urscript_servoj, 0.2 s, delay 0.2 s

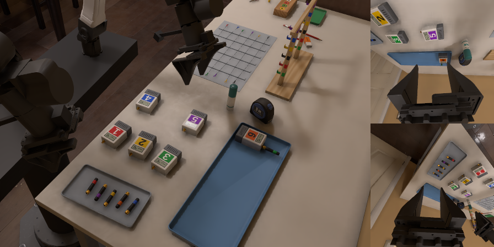R joints 14 -2 94 66 87 -12, 360 -226 231, 34 14 -93, -43 90 -2, 40. L joints 9 16 90 43 81 2, 479 206 174, 47 -23 -85, 20 97 -15, 70. Camera 755 -522 811, -25 63 -73, 91 41 4
servoj([0.2394, -0.0308, 1.6415, 1.1542, 1.5130, -0.2026]) # right
rq_move(118) # right
servoj([0.1532, 0.2724, 1.5761, 0.7574, 1.4111, 0.0325]) # left
rq_move(16) # left

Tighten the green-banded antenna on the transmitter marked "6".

halt
